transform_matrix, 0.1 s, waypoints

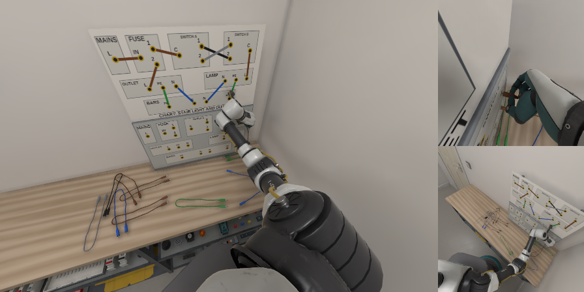R 471 -652 267, 41 -25 -88, -52 -86 1, 0, tips 16 37 106, 19 56 108, 7 45 62, -10 43 55, -22 42 51. Base. Head -43 43. Camera 48 -61 750, 54 -50 -68, -68 -73 0
matrix: 0.752 -0.515 0.411 0.471 -0.449 -0.857 -0.253 -0.652 0.482 0.006 -0.876 0.267; gripper: 0.000; thumb: 0.016 0.037 0.106; index: 0.019 0.056 0.108; middle: 0.007 0.045 0.062; ring: -0.010 0.043 0.055; little: -0.022 0.042 0.051
base: 0.000 0.000 0.000
head: -0.753 0.748

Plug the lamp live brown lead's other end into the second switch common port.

matrix: 0.755 -0.507 0.417 0.475 -0.441 -0.862 -0.250 -0.654 0.486 0.005 -0.874 0.268; gripper: 0.001; thumb: 0.023 0.060 0.090; index: 0.024 0.034 0.091; middle: 0.007 0.045 0.063; ring: -0.010 0.043 0.056
base: 0.000 0.000 0.001
head: -0.755 0.748
